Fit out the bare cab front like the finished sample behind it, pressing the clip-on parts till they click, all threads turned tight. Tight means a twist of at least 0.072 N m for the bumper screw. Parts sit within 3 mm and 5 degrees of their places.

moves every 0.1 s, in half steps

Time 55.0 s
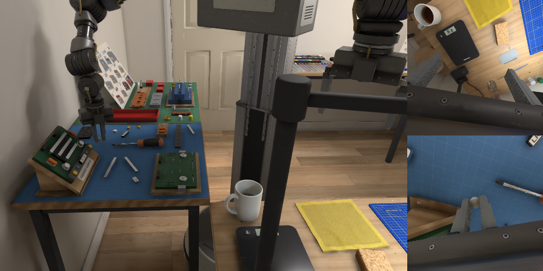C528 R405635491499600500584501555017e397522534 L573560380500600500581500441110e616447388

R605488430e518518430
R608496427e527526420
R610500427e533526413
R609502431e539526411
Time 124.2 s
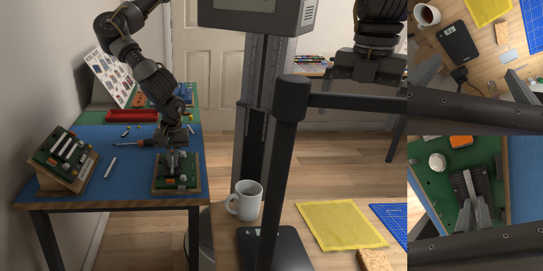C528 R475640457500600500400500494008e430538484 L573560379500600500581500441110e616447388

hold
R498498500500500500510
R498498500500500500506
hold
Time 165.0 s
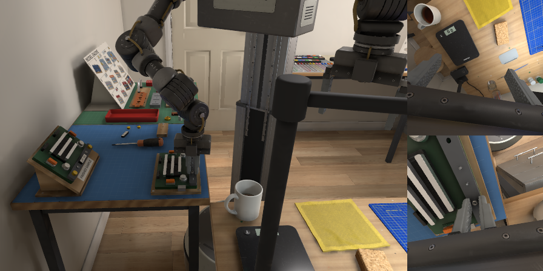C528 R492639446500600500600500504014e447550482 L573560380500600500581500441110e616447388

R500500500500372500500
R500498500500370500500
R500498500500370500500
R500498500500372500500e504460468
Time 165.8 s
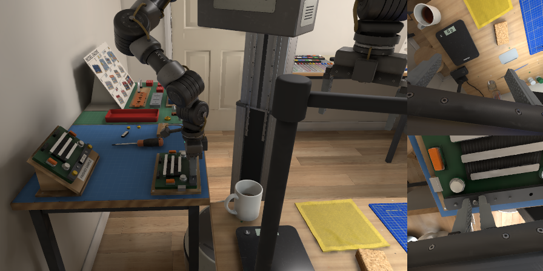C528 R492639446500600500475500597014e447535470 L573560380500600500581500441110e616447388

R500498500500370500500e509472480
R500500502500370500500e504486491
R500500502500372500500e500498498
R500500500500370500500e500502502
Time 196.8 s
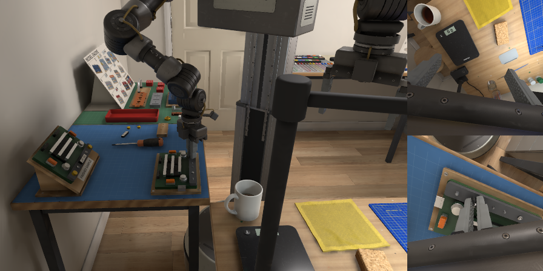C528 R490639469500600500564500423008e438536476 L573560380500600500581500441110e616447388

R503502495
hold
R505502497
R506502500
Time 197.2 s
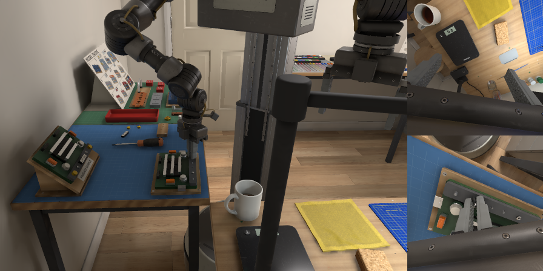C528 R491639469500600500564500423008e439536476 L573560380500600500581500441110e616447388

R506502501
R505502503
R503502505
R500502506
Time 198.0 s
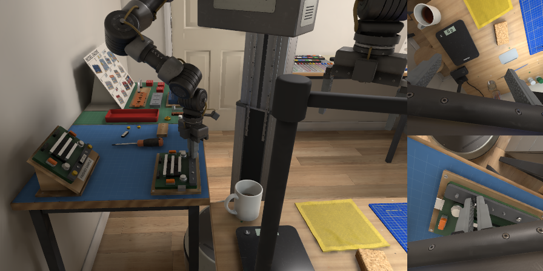C528 R491639470500600500564500423008e439536476 L573560380500600500581500441110e616447388

R497506497
R497510497
R497512497
hold
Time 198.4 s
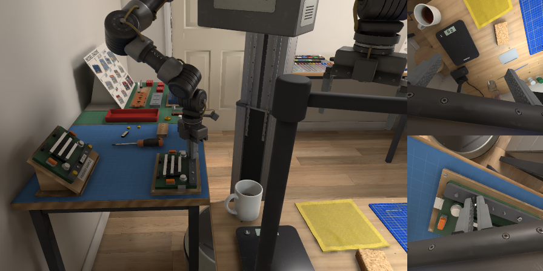C528 R491639469500600500564500423008e439536476 L573560380500600500581500441110e616447388

hold
hold
hold
R503504503500548500500
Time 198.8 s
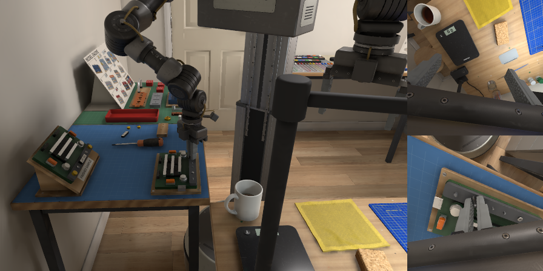C528 R490640469500600500564500423008e439537477 L573560380500600500581500441110e616447388

R503502503500598498500
R502502500500626498500
R498502500500630500500
R498502500500628502500
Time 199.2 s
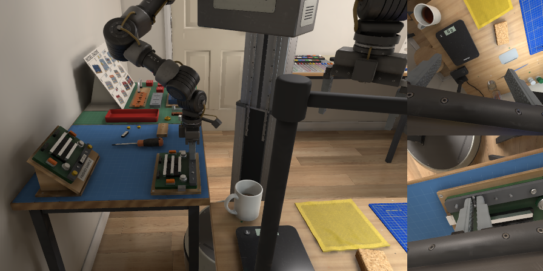C528 R491640469501600501506501400008e437543482 L573560380500600500581500441110e616447388

R500502498500628502500
R500502498498630500500
R500502500498628500500
R498502500500626502500e503522521
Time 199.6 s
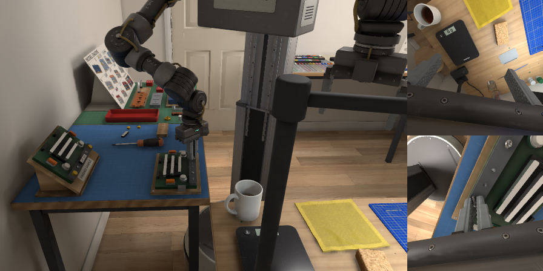C528 R491640469501600500419500441008e436549489 L573560380500600500581500441110e616447388

R498502500501628502500e504512509
R500502500500628500500e502500499
R500500500500628500500e500504502
R498500500500628500500e500500498
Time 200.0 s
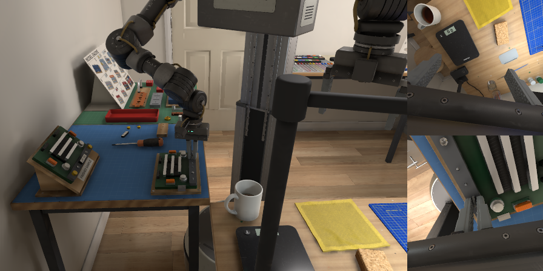C528 R491640469500600500401500514008e436551491 L573560380500600500581500441110e616447388

R500500500500626500500e501496494
R498500500500626500500e502498499
R500500502502626500500e502498499
R500500502502630500500e501504502
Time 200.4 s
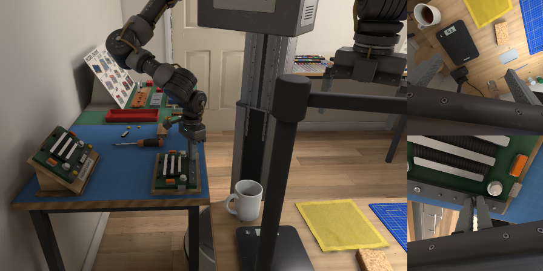C528 R491640469500600500457500590008e437551491 L573560380500600500581500441110e616447388

R500500500500630500500e500500498
R500502500500628500500e500502500
R500500500500628500500e500500500
R501502502500628500500e500498498
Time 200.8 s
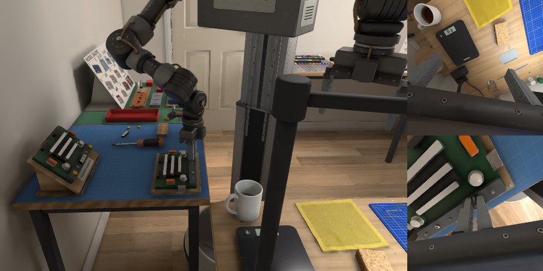C528 R491640469500600500544500590008e437551490 L573560380500600500581500441110e616447388

R500502502500628500500e500500500
R500502502500628500500e500500500
R500502500500630500500e500506506
R500502500500628500500e501504504
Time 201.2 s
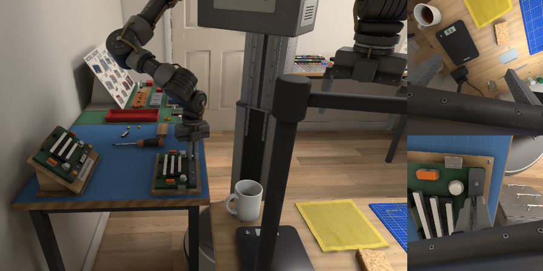C528 R491640469500600500597500524008e437551491 L573560380500600500581500441110e616447388

R500502500500620500500
R500502500500578500500
R500502500500534500500
hold
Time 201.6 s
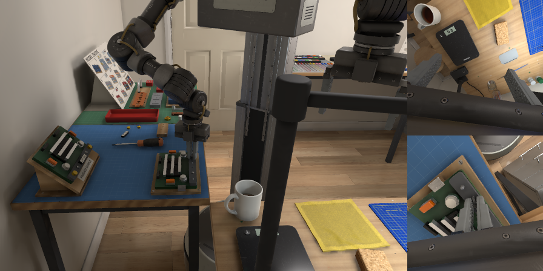C528 R491640469500600500594500467008e437553493 L573560380500600500581500441110e616447388

hold
R498502500500500500510
R498502500500500500506
hold
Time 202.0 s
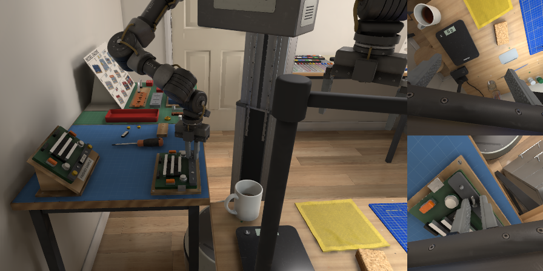C528 R491640469500600500594500466016e437553493 L573560380500600500581500441110e616447388

R498502501
R500500502500490500500
R500496500500450500500e496482483
R500490500500404500500
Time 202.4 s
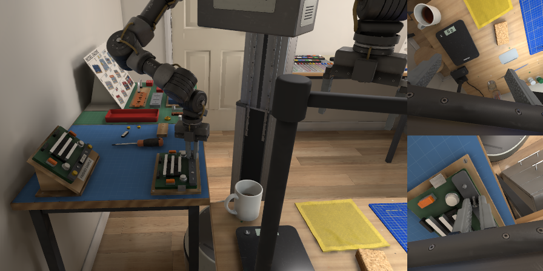C528 R491639469500600500599500488014e437552492 L573560380500600500581500441110e616447388

R500490498500376500500
R500496500500372500500
R500500500500370500500e500466467
R500500502500372500500
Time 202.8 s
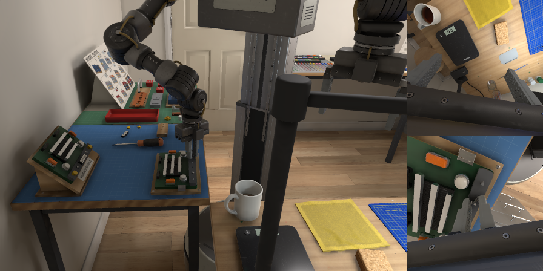C528 R491639469500600500572500569014e436546486 L573560380500600500581500441110e616447388

R500498500500370500500
R500500500500370500500e507464465
R500500498500370500500
R500500500500370500500
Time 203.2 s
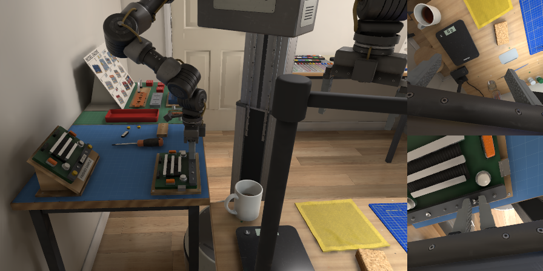C528 R491639469500600500492500600014e438539479 L573560380500600500581500441110e616447388

R500500500500370500500e506482483
R498500501500370500500e503496497
R498500501500370500500e503496497
R500500502500370500500e500498498
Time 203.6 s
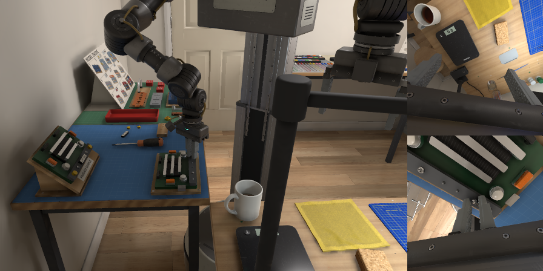C528 R491639469500600500417500555014e439536476 L573560380500600500581500441110e616447388

R500498500500372500500e500500500
R502498500500372500500e500500500
R500500500500370500500e500502502
R500500500500370500500e499504504
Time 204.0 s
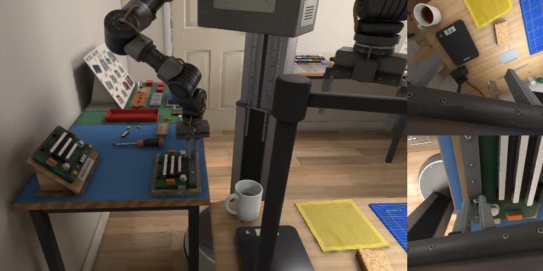C528 R491639469500600500405500470014e439536476 L573560380500600500581500441110e616447388

R500500500500370500500e500498500
R500500500500370500500e500500500
R500500500500370500500e498500500
R500500500500380500486e498500500
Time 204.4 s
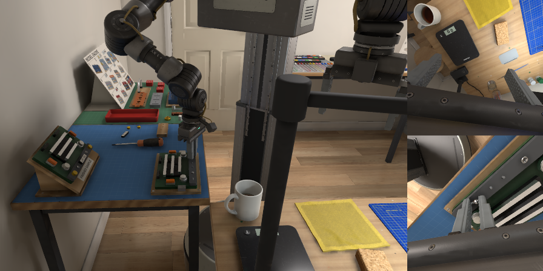C528 R491639469500600500454500411014e439536476 L573560380500600500581500441110e616447388

R500500500500420500500
R500500500500466500500
hold
R500502502500508498500
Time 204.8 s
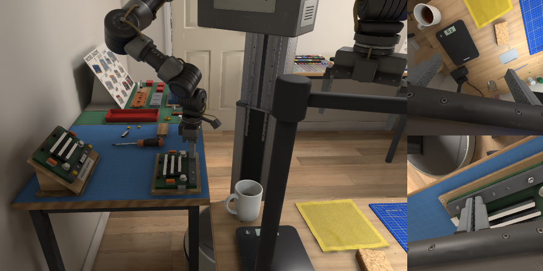C528 R491638469500600500487500401003e439535476 L573560380500600500581500441110e616447388

R500502502500550498500
R500502502500596500500
R500502500500624500500
R500502500500628500500
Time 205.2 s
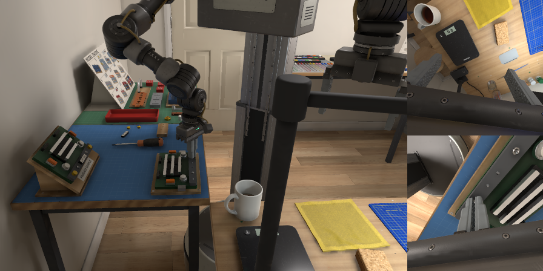C528 R491638469500600500439500421003e437540480 L573560380500600500581500441110e616447388

R500502502500630500500
R500502502500630500500
R500502502502630500500
R501502502502628500500
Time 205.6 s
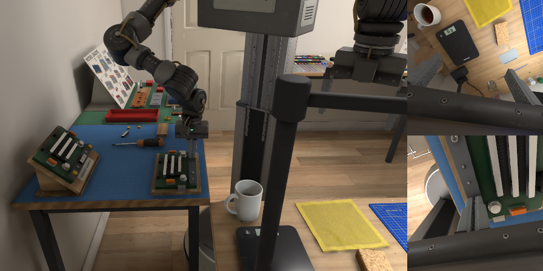C528 R491639469500600500401500510003e436547487 L573560380500600500581500441110e616447388

R501502502500630500500e503516513
R501500502500630500500e502506507
R502502500500630500500e500498498
R502502500500630500500e502502500
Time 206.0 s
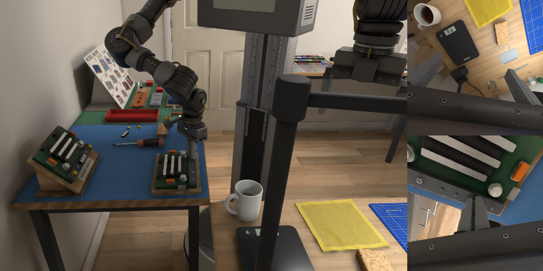C528 R490638469500600500436500577003e436549489 L573560380500600500581500441110e616447388

R502502500500630500500e500502500
R502502500500628498500e500500500
R502502500500630498500e500502502
R502502500500630498500e500500500
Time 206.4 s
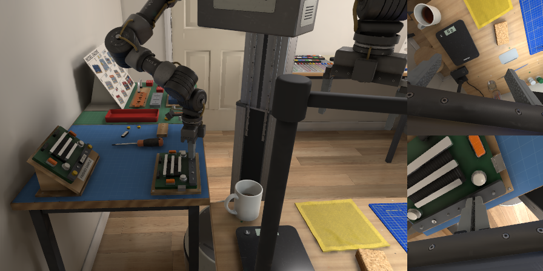C528 R490639469500600500521500598003e436549489 L573560380500600500581500441110e616447388

R502502500500628500500e500498498
R502502500500628500500e500498498
R502502500500630500500e500498498
R502502500500630500500e499506504
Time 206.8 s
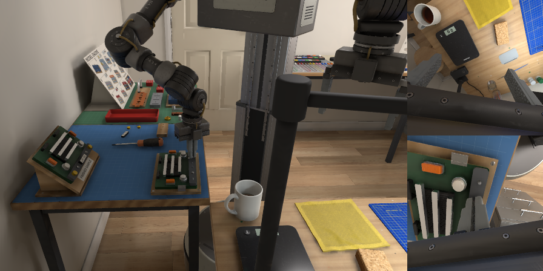C528 R491639469500600500594500535003e436549489 L573560380500600500581500441110e616447388

R502502500500630500500
R500502500500622500500
R500502500500580500500
hold
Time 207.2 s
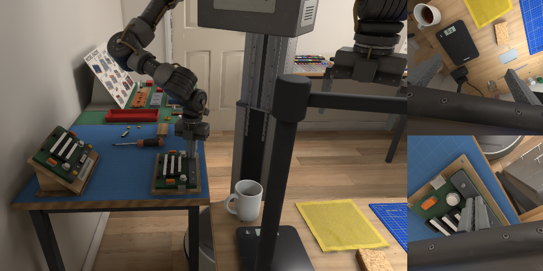C528 R491639469500600500595501469003e437553492 L573560380500600500581500441110e617447388

hold
R502502500500500498500
hold
hold
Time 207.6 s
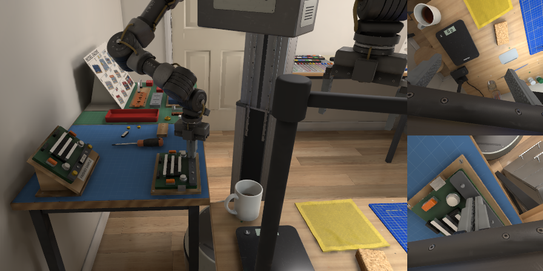C528 R491639469500600501594500467003e437553493 L573560380500600500581500441110e616447388

R502496500e496488491
R502490500e496480484
R500482500e495476480
R500478500e495476480
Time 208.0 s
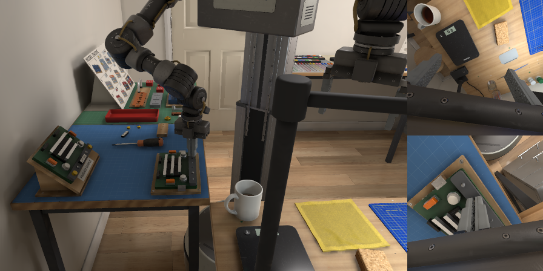C528 R491636469500600500594500467003e436550490 L573560380500600500581500441110e616447388

R500474500e493474478
R500476500e495476478
R500484502e497484487
hold
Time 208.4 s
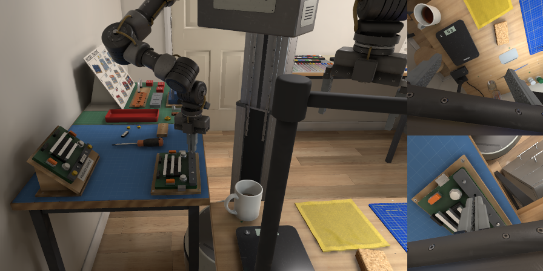C528 R491632469500600500594500467003e435546486 L573560380500600500581500441110e616447388

hold
hold
hold
R483500496498494501500
R458500493498486501500
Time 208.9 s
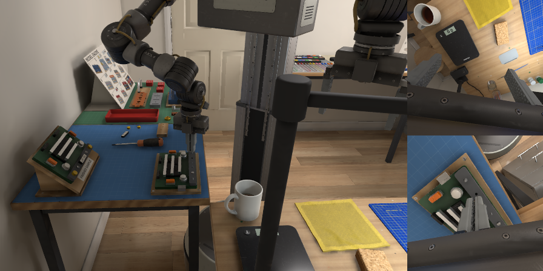C528 R489632469500600500595500470003e435545487 L573560380500600500581500441110e616447388

R421500488500476500500
R390500484500468500500
R367498480500462500500
R362500481500460500500e426448547
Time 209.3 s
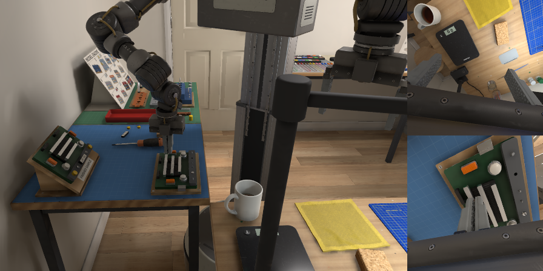C528 R470632466500600500599500488003e422539494 L573560380500600500581500441110e616447388

R359508478500460500500e435450543
R363518479498460500500e451462539
R367536480500460500500
R373550480500462500500
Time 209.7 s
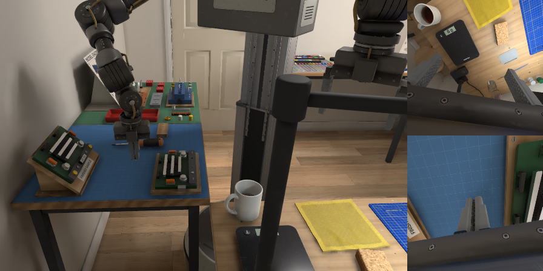C528 R439637461500600500598500519003e412531501 L573560380500600500581500441110e616447388

R403548485500470500500
R436536492498478501500
R470526496
R492520498
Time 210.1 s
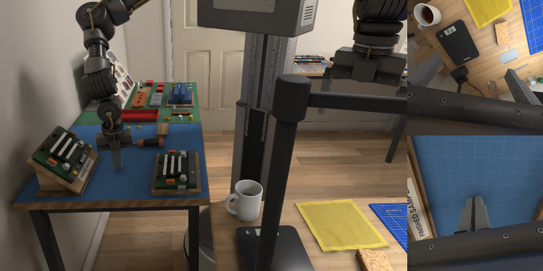C528 R427645459500600500595500531003e412533502 L573560380500600500581500441110e616447388

R502514499500498500500
R502510500500500500513
R500504502500500500500
hold
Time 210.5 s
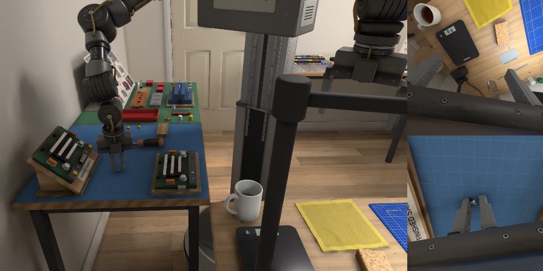C528 R428646459500600500595500531016e413534502 L573560380500600500581500441110e616447388

hold
R502498500
R502488500
R500478500502498500500
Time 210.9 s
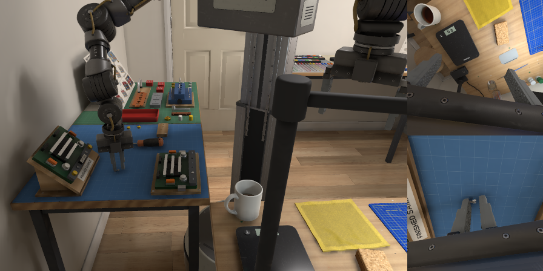C528 R428646459500600500595500532016e413534502 L573560380500600500581500441110e616447388

R500474502507484504500
R501478504517468506500
R502486507529442516500e540476424
R500490508537422526505
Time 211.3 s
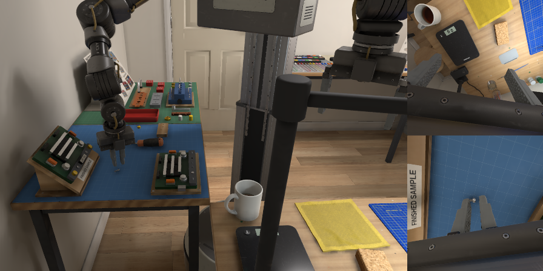C528 R428641461491599512582501557016e415530495 L573560380500600500581500441110e616447388

R497492505539410535500
R495494503535408542500e583516426
R496494501527406548500
R496494499520406551500e575534459
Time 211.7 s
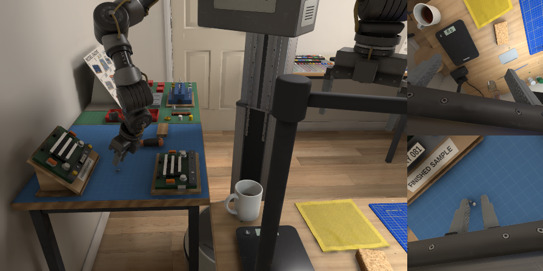C528 R427640461453587515532501595021e431531479 L573560379500600500581500441110e616447388

R496492493511406552500e566540476
R499492489503410552500e549554500
R501492488497426543500e528554520
R504496491496448530500e509548529
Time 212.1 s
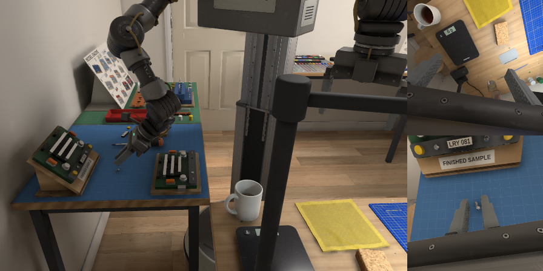C528 R427638459429568482476500597021e440540478 L573560380500600500581500441110e616447388

R501498496496472515500e501528521
hold
R498500500500498502500
R500500500
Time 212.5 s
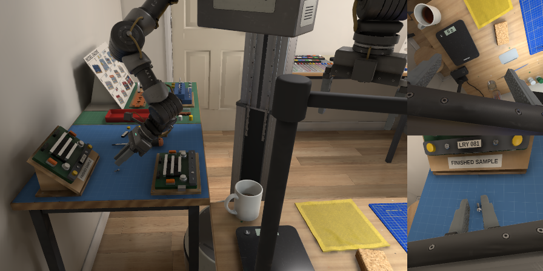C528 R427638458427564476468500595021e440544480 L573560380500600500581500441110e616447388

hold
R500500502500496500500
R498500501500490500500e485498511
R495508503500488500500e481504518
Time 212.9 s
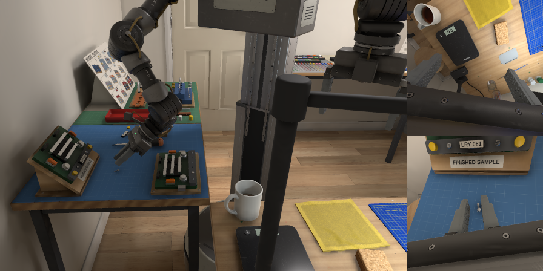C528 R426638458428564473464500593021e439543481 L573560380500600500581500441110e616447388

R498522501e486512521
R500532500e497518520
R500530500e502518515
R501524502e501514511
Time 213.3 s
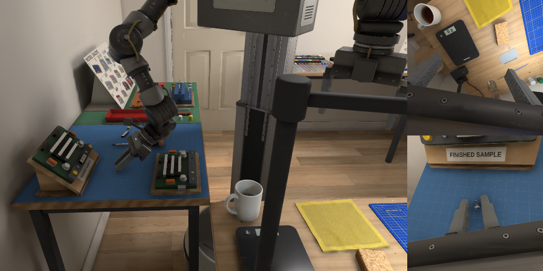C528 R426644459429564472463500593021e438546485 L573560380500600500581500441110e616447388

R502518500e499510510
R500510500500500500479e498506508
hold
hold
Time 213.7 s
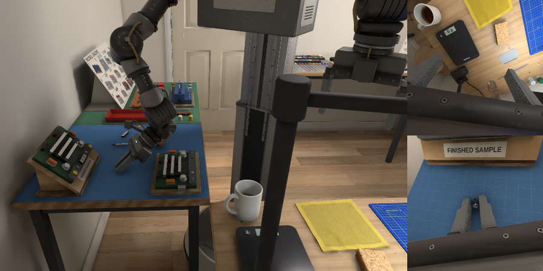C528 R426646459429564472463500593009e438548486 L573560380500600500581500441110e616447388

hold
hold
hold
R500494500
R500482502e485496509
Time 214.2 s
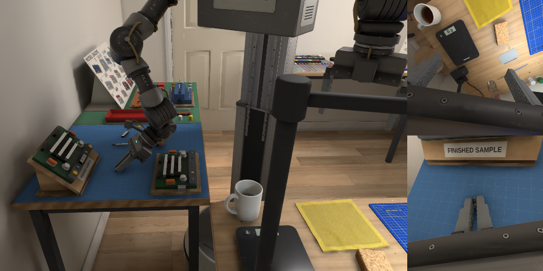C528 R426645459429564472463500593008e438548486 L573560380500600500581500441110e616447388

R500470500e478494513
R500462502
R508462502501502494500
R523464506506504483500
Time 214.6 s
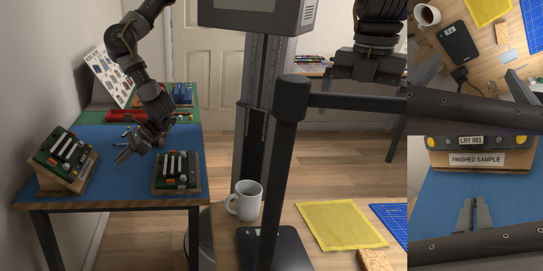C528 R427639459430566472463500593008e433546489 L573560380500600500581500441110e616447388

R553466510513508464500e465464499
R587468514519514443500e460432479
R616476522523518427500e456424480
R630490525524520422500e455448505
